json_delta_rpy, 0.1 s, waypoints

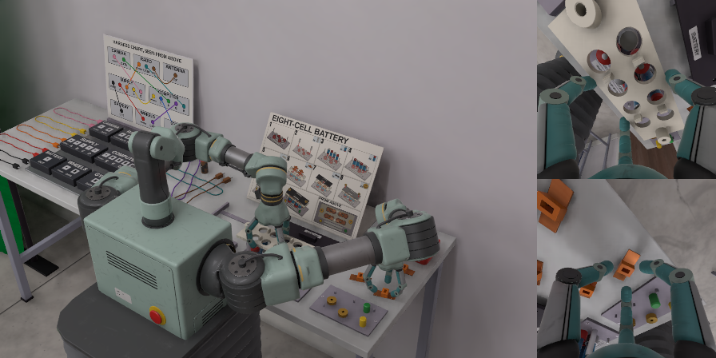R 529 -304 34, 0 0 -100, -97 -26 0, 44, tips 0 -30 146, 26 15 146, -26 15 146. L 429 3 108, -2 0 -100, 100 0 -2, 98, tips 0 66 146, 44 -29 146, -44 -29 146. Base. Camera -717 -860 1263, 67 51 -55, 59 -81 -3

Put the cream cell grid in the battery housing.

{"right": {"rotation": {"roll": -0.1, "pitch": -0.1, "yaw": -0.6}, "thumb": {"thumb_x": 0.0, "thumb_y": 0.8, "thumb_z": 0.0}, "index": {"index_x": 0.1, "index_y": 0.1, "index_z": -0.1}, "middle": {"middle_x": -0.7, "middle_y": 0.3, "middle_z": 0.1}}, "left": {"position": {"x": 0.5, "y": -0.1, "z": -13.7}, "grip": 0.66, "thumb": {"thumb_x": 0.0, "thumb_y": -5.7, "thumb_z": 0.6}, "index": {"index_x": 0.1, "index_y": 3.4, "index_z": 0.0}, "middle": {"middle_x": -0.5, "middle_y": 3.0, "middle_z": 0.0}}, "base": {"forward": -0.1, "left": -0.2, "turn_left": 0.0}}
